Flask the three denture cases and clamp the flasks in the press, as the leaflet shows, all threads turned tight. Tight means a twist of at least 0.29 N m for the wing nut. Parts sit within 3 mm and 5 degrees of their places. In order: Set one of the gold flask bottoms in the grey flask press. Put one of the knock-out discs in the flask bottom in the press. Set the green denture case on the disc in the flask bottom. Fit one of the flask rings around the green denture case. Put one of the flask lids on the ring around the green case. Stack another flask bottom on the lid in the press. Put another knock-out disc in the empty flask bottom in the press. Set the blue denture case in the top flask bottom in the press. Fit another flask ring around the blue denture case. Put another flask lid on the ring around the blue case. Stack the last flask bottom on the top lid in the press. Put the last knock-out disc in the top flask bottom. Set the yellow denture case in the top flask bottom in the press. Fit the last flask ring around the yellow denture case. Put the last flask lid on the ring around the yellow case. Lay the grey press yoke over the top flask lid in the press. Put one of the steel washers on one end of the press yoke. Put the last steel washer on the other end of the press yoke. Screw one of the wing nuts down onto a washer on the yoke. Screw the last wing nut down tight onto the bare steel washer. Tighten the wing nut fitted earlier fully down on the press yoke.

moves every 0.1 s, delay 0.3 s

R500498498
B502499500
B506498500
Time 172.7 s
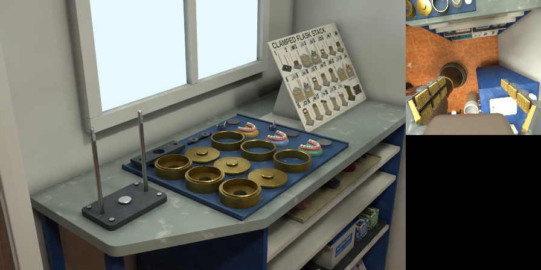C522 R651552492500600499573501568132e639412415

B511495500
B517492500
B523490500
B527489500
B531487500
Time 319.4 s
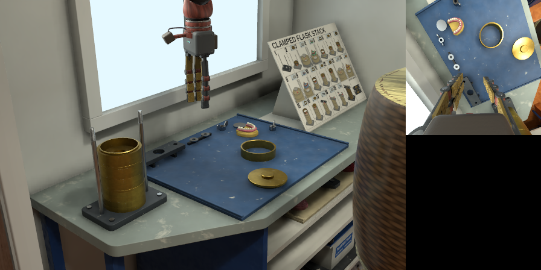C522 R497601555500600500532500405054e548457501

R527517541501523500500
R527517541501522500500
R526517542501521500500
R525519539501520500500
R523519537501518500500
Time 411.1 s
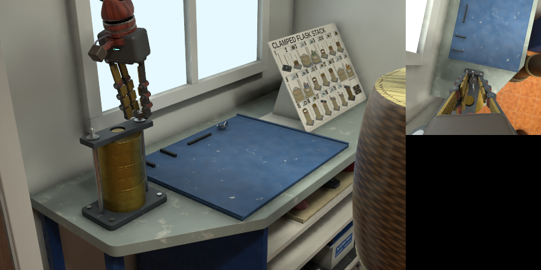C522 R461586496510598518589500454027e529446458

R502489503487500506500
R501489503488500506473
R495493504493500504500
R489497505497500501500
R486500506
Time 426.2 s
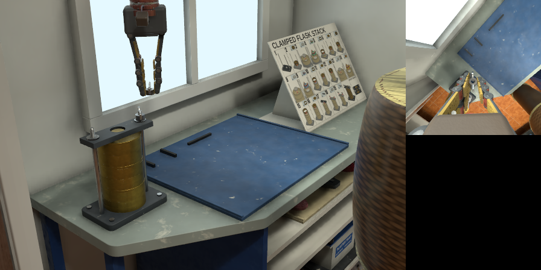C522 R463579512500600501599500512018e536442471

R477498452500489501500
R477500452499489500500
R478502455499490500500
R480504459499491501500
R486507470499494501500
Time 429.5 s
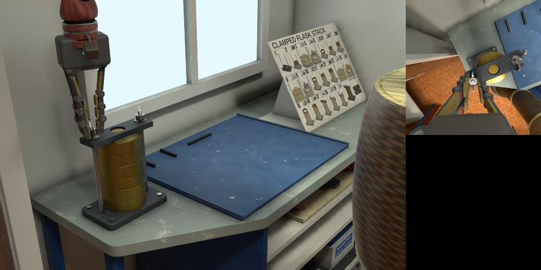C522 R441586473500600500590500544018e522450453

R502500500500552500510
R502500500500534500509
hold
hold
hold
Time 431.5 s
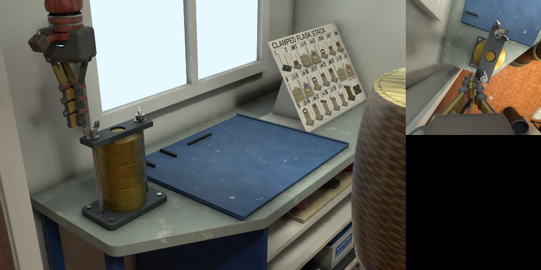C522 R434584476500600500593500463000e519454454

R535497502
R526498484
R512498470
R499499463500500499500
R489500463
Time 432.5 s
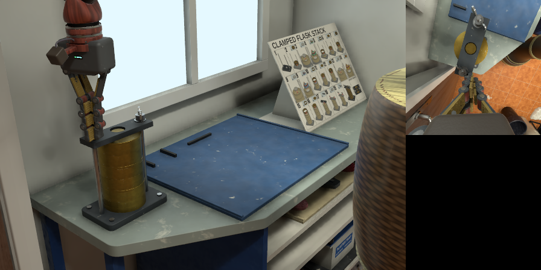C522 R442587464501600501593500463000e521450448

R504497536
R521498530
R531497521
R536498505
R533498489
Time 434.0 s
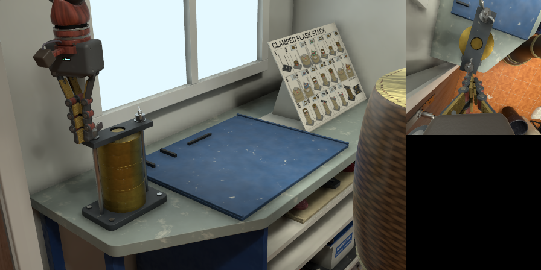C522 R437587466501600500593499463000e518453450

R528497523
R535497511
R534498494
R525499479
R510500468
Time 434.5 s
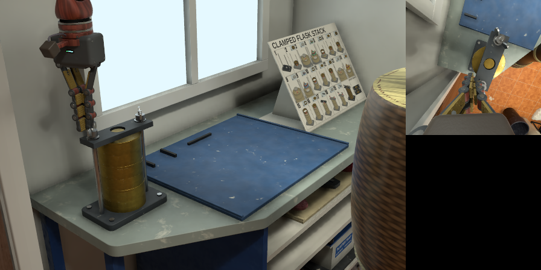C522 R441587481500600500593500463000e523450457

R494499464
R483499467
R477498475
R475499494
R474498514
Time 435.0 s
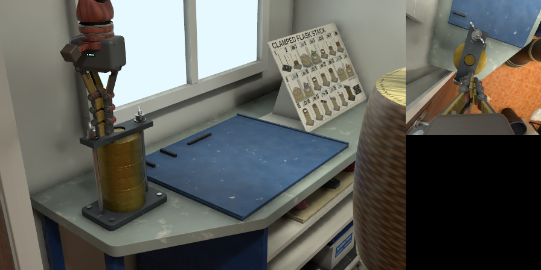C522 R446587468500600500593500463000e523448449

R482498528
R493497535
R509497534
R523498528
R533498515
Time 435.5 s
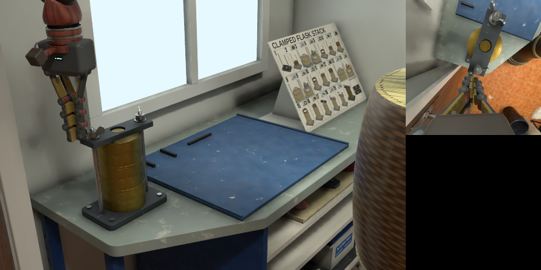C522 R434587471501600500593499463000e518455453

R535498502
R526498485
R514499472
R501500463
R490499463
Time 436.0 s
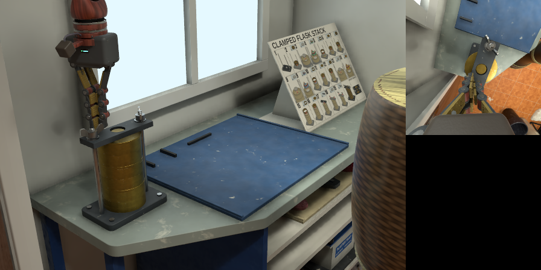C522 R447587480499600500593501463000e525447455

R479498473
R474498488
R474498507
R477498522
R488498533
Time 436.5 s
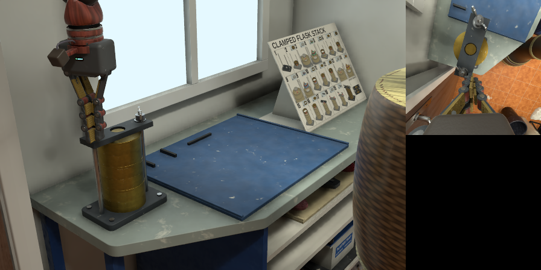C522 R442587464501600501593500463000e521450448

R500498535
R506497523
hold
hold
hold
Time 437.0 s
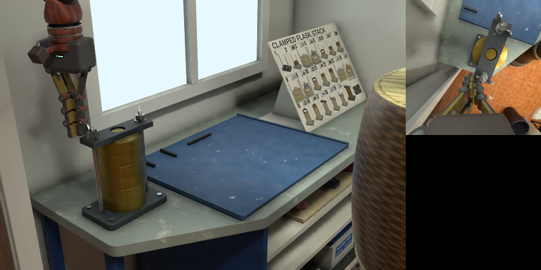C522 R434588477501600499593499463000e518455455

R503489500
R504481500500498500534
R509479496500486500500
R514487491500474500500
R515494489500470500500
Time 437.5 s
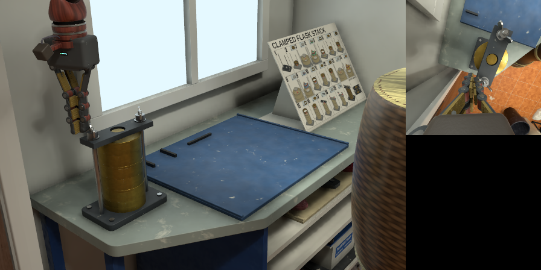C522 R435585478500600500593500463000e520453455

R514498490501473499500
R509499494501483500500
R504499498500494500500
hold
hold
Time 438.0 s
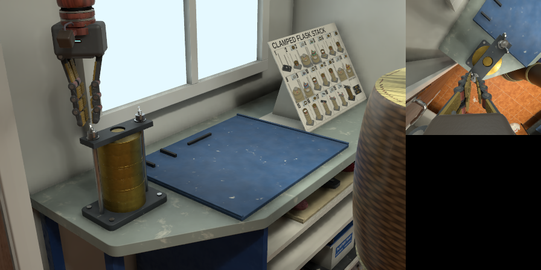C522 R441581473500600500600500506022e524447452

hold
hold
R502497499
hold
R502497500
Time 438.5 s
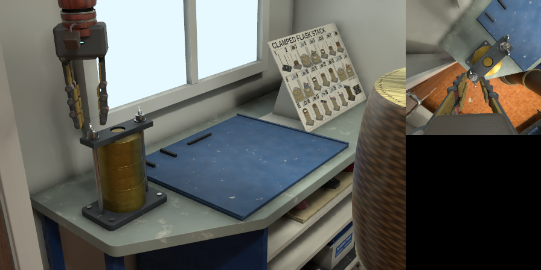C522 R441581473500600500600500509034e523447452

hold
hold
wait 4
R502506500500495500500
R502513500500491500500
R502515500500494500500
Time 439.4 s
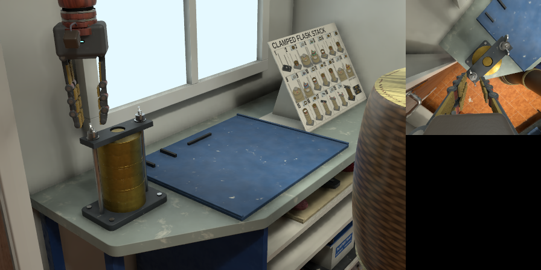C522 R441581473500600500600500508034e524447452

R500511500
R501506500
hold
hold
R502497500500500500466
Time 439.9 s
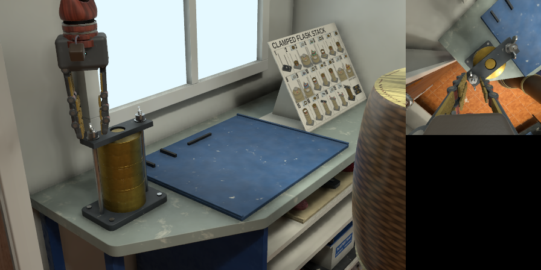C522 R441588473501600500599500517034e521451453

R502498500
hold
hold
hold
hold
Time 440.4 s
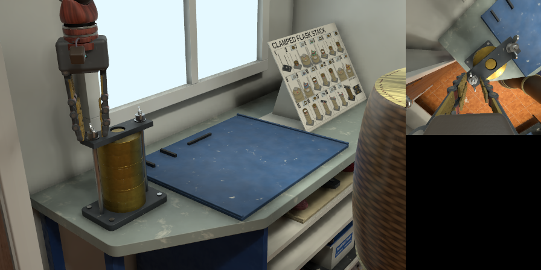C522 R441588473501600500599499517034e521451453

hold
hold
hold
hold
hold
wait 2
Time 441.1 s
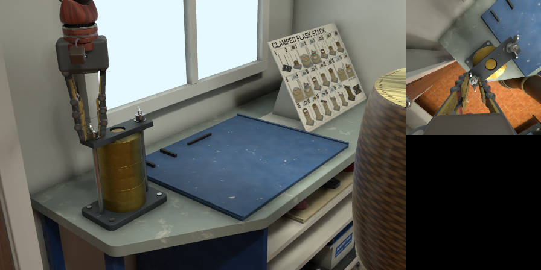C522 R441588473500600500599500517019e521451453

hold
R502498500500503501500
R502498500500518501500
R502498500500534500500
R502498500499542500500
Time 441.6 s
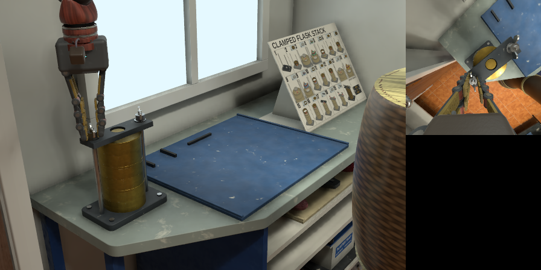C522 R441588473500600500599500515018e521451453

R502498500499544500500
R502498500500544500500
R502498500500544500500
R503498500500544500500
R503498500500541500500
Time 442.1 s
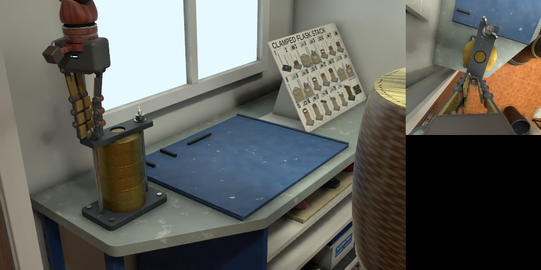C522 R441588473500600500584500446019e521451453

R503498500500526500500
R503498500500511500500
hold
hold
R503498500500501501513
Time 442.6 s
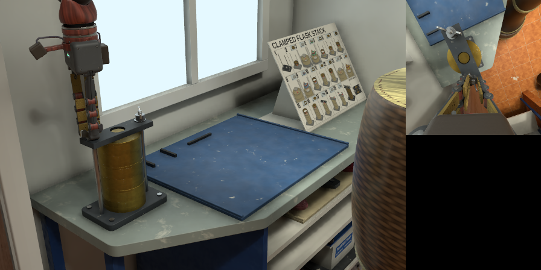C522 R441588473500600500544500410019e521451453

hold
R503498500500501500500
hold
hold
hold
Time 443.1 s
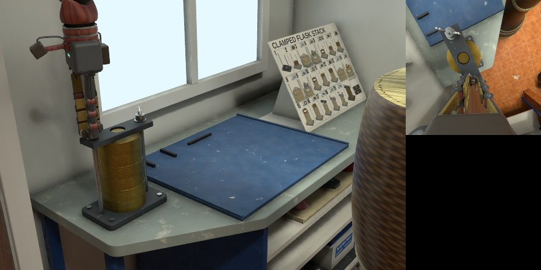C522 R441588473500600500544500410021e521451453

R501497500
R501491500
R502483501500499500503
R506481505500495500500
R511484511500488500500
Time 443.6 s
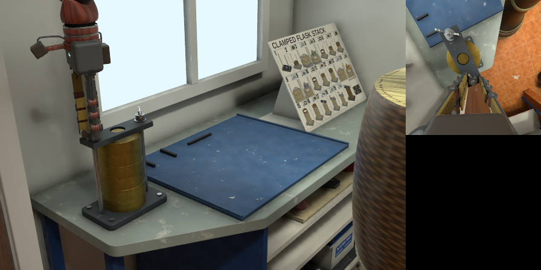C522 R441587473500600500543500410032e522450453

R519491519500476500500
R524497527500465500500
R526499530500460500500
R526499529501459500500
R526499528501459500500
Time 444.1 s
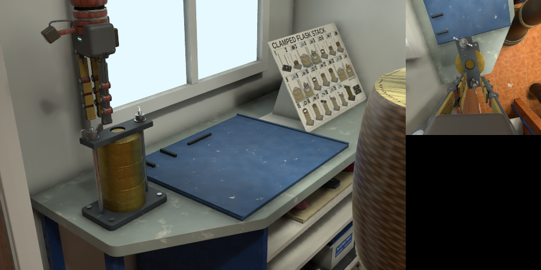C522 R448581481500600500571500430035e527445456

R525498527501462500500
R520498522500472500500
R514499516500482499500
R508499508501491499500
hold
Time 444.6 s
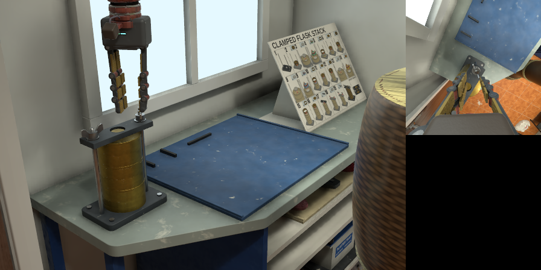C522 R461581495499600499600501490035e534441463

hold
hold
hold
hold
hold
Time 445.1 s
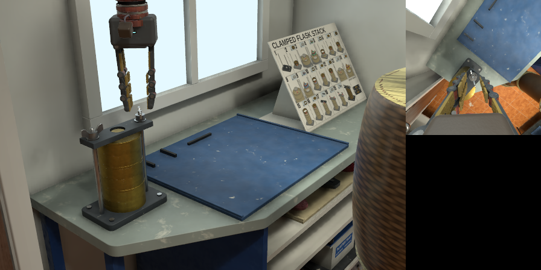C522 R462582497500600500600500498035e535441464

hold
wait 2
R501506501
R501512501500499500500
R502514500
R501510500500499501500
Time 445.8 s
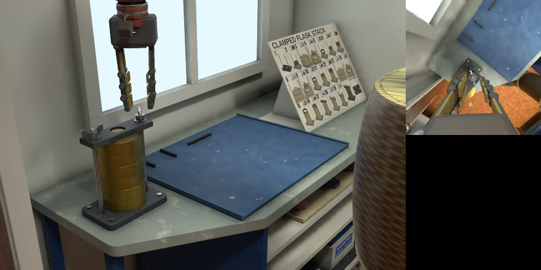C522 R462582497500600500600500498035e534442464

R502505500
R502500500
hold
R501498500500500500465
R501498500
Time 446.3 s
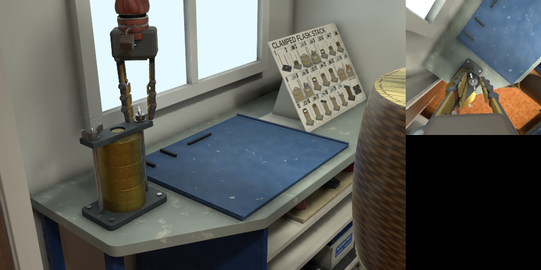C522 R462588497500600500600500500035e532445465

hold
hold
hold
hold
hold
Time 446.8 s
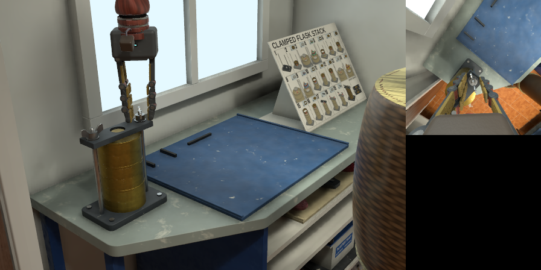C522 R462588497500600500600500500028e532445465

hold
R501497500500504500500
R501498500500521500500
R501498500499539500500
R501498501499549501500
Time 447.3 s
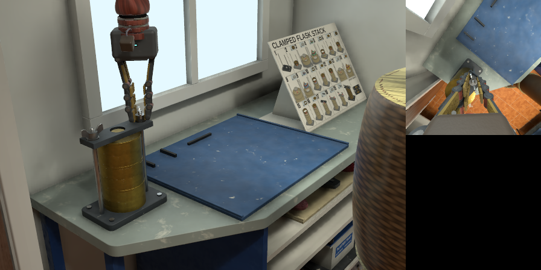C522 R462588497500600500600500499019e532445465

R501498501500551501500
R502498501500551501500
R502498501500548501500
R502498501500531500500
hold
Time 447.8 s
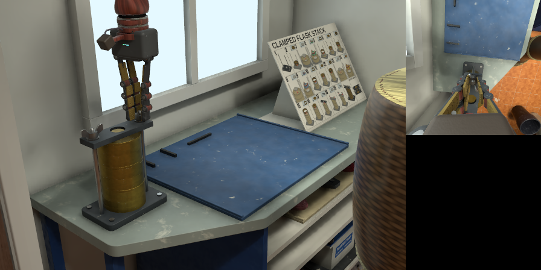C522 R462588497500600500572499431019e532445465

hold
hold
R502498501501502501513
hold
hold
hold
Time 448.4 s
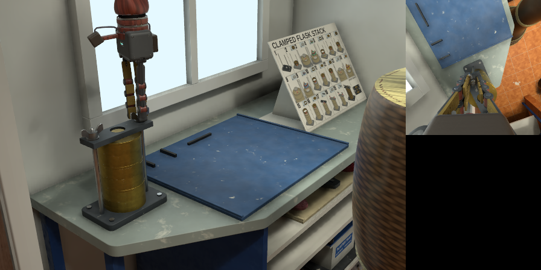C522 R462588497501600499544499410019e532445466

hold
R502498499
hold
hold
R502493500
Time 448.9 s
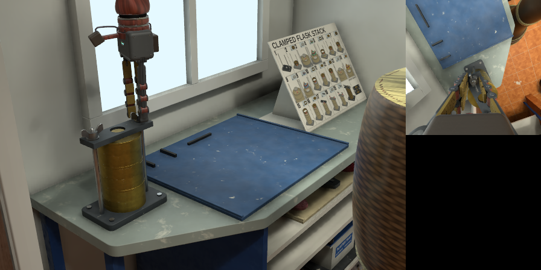C522 R462588497500600500543500410032e532445465

R502484500
R505473499
R512463497
R523462493
R535471489
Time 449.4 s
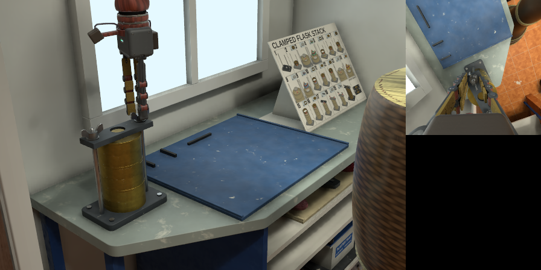C522 R462584497500600500543500410032e535441464

R538483488
R529490491
R516496495
R506499498
hold
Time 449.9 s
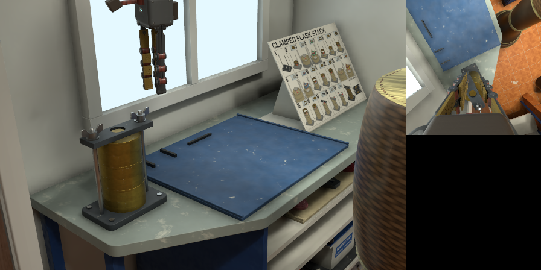C522 R476569492499600500543501410032e548428459

hold
hold
hold
hold
R503498500
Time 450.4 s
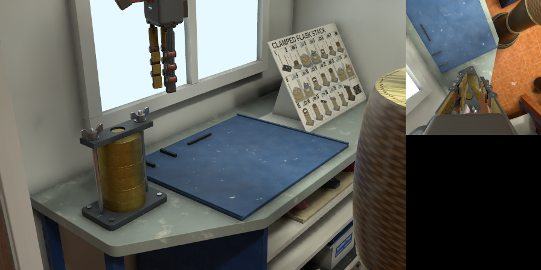C522 R478569491500600500543500410032e549427458

R502498500
hold
hold
hold
hold
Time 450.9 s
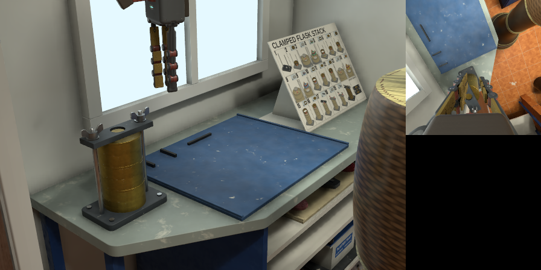C522 R479569491500600500543500410032e549427458

hold
hold
hold
hold
hold
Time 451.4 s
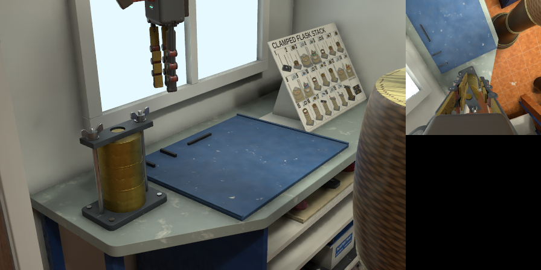C522 R479569491500600500543500410032e549427458

done
